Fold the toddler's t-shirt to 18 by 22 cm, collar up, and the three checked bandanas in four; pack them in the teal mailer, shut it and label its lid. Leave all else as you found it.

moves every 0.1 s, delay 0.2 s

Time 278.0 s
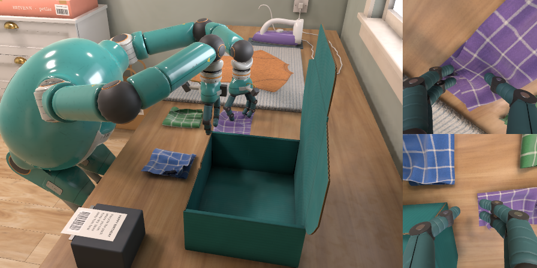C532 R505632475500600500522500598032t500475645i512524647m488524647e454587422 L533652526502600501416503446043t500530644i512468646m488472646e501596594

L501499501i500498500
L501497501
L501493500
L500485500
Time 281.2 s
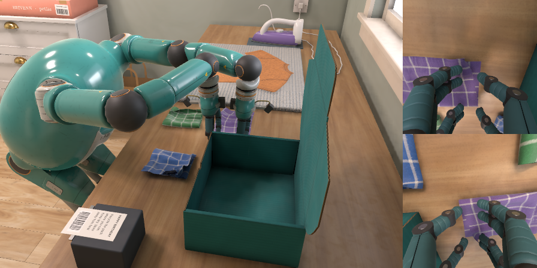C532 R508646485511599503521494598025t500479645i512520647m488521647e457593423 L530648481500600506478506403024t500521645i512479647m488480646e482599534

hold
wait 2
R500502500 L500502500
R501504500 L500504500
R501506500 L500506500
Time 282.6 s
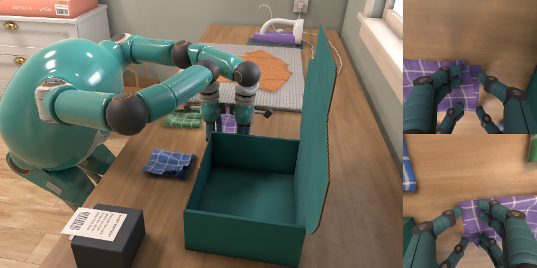C532 R509650485511599503521495598024t500479645i512520647m488521647e458595423 L530652481500600506478506403024t500521645i512479647m488480646e485600537

Rt500499501
Rt500503501i500495500m500495500 Lt500497501i500504500m500503500
R501503501t500504501i500494500 L501506501i500505500m500504500
R501504502t500505500m500494500 L501506503t500496500m500504500
R502504504t500506500i500494500m500494500 L501506504t500495500i500505500m500504500
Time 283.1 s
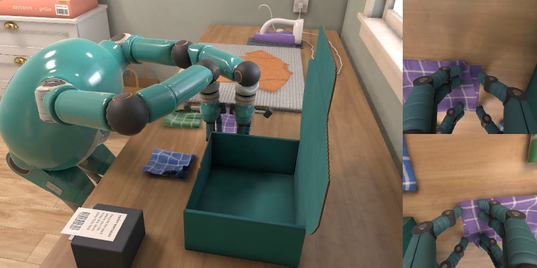C532 R509650485511599503521495598022t500480646i512518647m488519647e458595423 L530652481500600505478505403022t500520645i512481647m488481646e485600537

R502504505t500506500i500494500m500494500 L502506505i500505500m500504500
R501504504t500505500i500494500m500494500 L502506505t500495500i500505500m500504500
R501504504t500505500i500494500m500494500 L501506505t500495500i500505500m500504500
R501504504t500506500i500494500m500494500 L501506505t500495500i500505500m500504500
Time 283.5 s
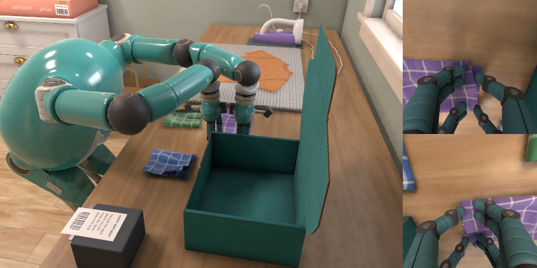C532 R509650486511599503521495598010t500485646i512511647m488512647e459595424 L530652482500600505478505403014t500517646i512486646m488486646e487600540

R501504503t500506500i500494500m500494500 L502506505t500495500i500505500m500504500
R501504503t500506500i500494500m500494500e500498501 L502506504t500495500i500504500m500505500
R501504503t500501499i500493499m500494499 L502506504t500494500i500504500m500505500
Rt500513494i500490495m500490495 Li500505500m500506499
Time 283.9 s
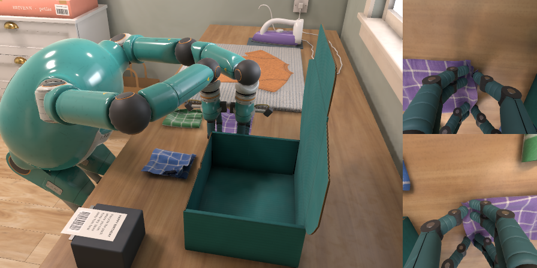C532 R510650487511599503521494598000t500490646i512506647m488506647e459595425 L530652483500600505478505403006t500514646i512492646m488489647e488599542

Rt500525486i500481489m500481489 Lt500494500m500505500
Rt500534479i500475485m500475485 Lt500494499i500505500m500505500
Rt500532480i500476486 Lt500493499m500505500
Lt500492497i500505498m500505498
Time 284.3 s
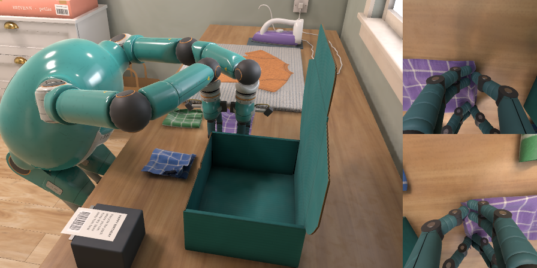C532 R510650487511599503521494598000t500491645i512503646m488504647e459594425 L530652484500600505478505403000t500510647i512495647m488494647e488599542

Lt500480490i500514493m500514493
Lt500470481i500522487m500522487
L501506502t500468479i500524486m500524486
hold
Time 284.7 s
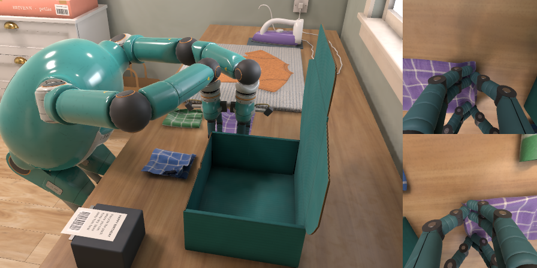C532 R510650488511599503521494598000t500491645i512503646m488504647e459594425 L530652484500600505478505403000t500508646i512498646m488497647e488599542

hold
R500500501 L501501501t500471481
R500496501 L501497502
R500490503 L502491503
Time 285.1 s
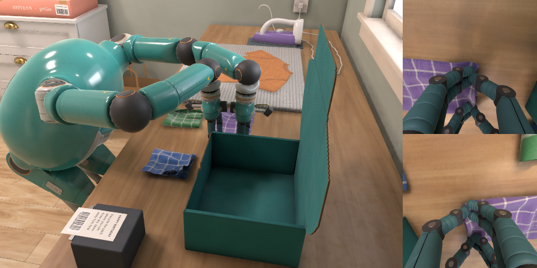C532 R510650488511599503521494598000t500491645i512503646m488504647e459594425 L530652484500600506478506403000t500506645i512499645m488497646e489599542

R500485504 L502485504
R501484506 L501483505
R501485507 L501485507
R500489507 L502489506
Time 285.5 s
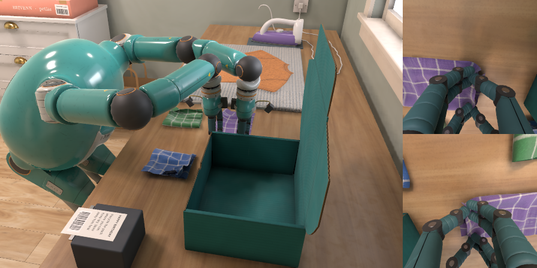C532 R510646489511599503521494598000t500492645i512502646m488504647e460592427 L531648485499600506478506403000t500505645i512500645m488498646e489596543

R500492505 L502492505
R500495503
L501499501
hold
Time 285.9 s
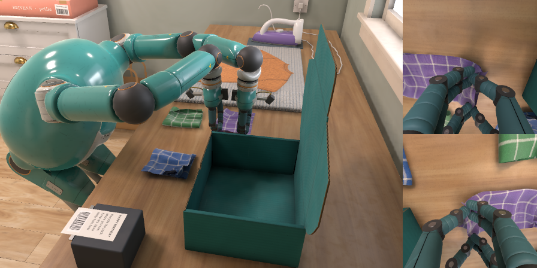C532 R510641491511599503521494598000t500492645i512502646m488504647e461590429 L531643488499600506478506403000t500505645i512500645m488498646e489594545

hold
Lm500519488
hold
Lt500476484m500515491
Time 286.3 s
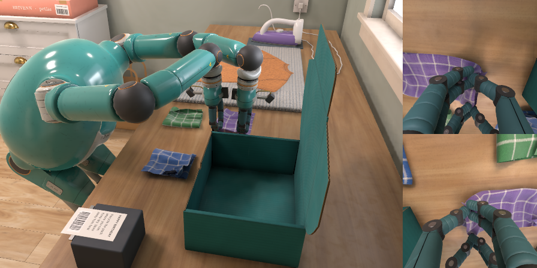C532 R511641491511599503521494598000t500492645i512502646m488504647e461590429 L531643488499600506478506403000t500502643i512499646m488505643e489594545

hold
hold
hold
hold
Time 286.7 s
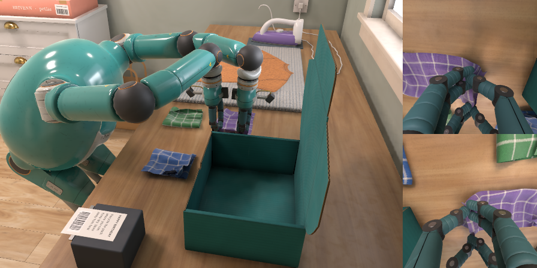C532 R511641492511599503521494598000t500492645i512502646m488504647e461590429 L531643488499600506478506403000t500501643i512499646m488505643e489594545

hold
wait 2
Lm500515490
hold
hold
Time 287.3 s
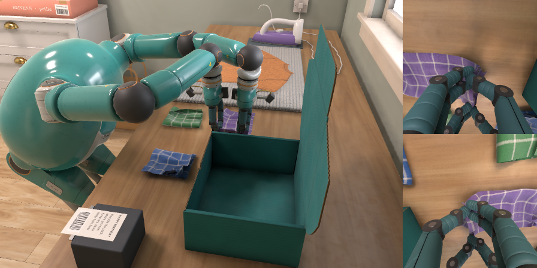C532 R510641492511599503521494598000t500492645i512502646m488504647e461590429 L531643488499600506478506403000t500500643i512499646m488505643e489594545

hold
hold
hold
hold
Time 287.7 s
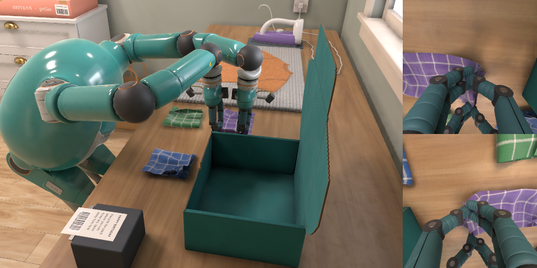C532 R510641492511599503521494598000t500492645i512502646m488504647e461590429 L531643488499600506478506403000t500500643i512499646m488505643e489594545

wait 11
Lm500515491
hold
R499501500 L501501500
R499502499 L500502499
R499504497 L500504497
R498506495 L500506495
R498509494 L500507494
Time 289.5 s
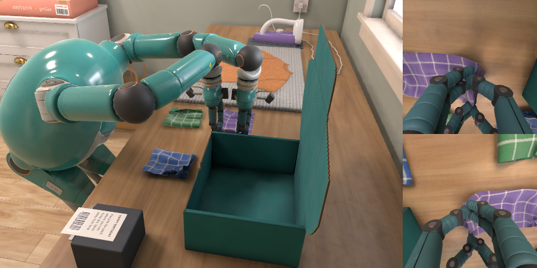C532 R510642491511599503521494598000t500492645i512502646m488504647e461591428 L531644487499600506478506403000t500500642i512499646m488505643e489594545

R498510494 L500509494
R498511494 L500510495
R498512494 L499510495
R498511495 L500509496
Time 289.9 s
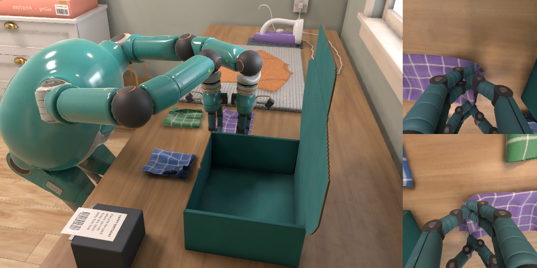C532 R510646489511599503521494598000t500492645i512502646m488504647e460593426 L531647485499600506478506403000t500500642i512499646m488505643e488597542

R498508496e498501497 L501508497
R499506497e498499498 L500506498
L500504499
R499502500 L501502500
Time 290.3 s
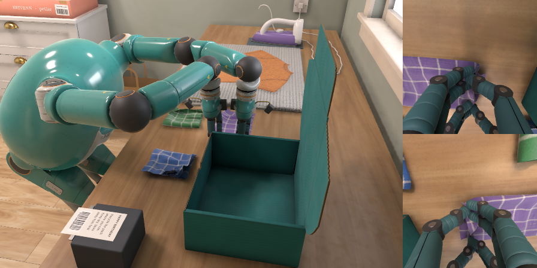C532 R510649487511599503521494598000t500492645i512502646m488504647e459594425 L530650483499600506478506403000t500500642i512499646m488505643e487598540

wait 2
Lt500478485
L500500499t500487491i500512492m500505496
Lt500507499i500494498m500488501
Lt500521503i500484500m500479503
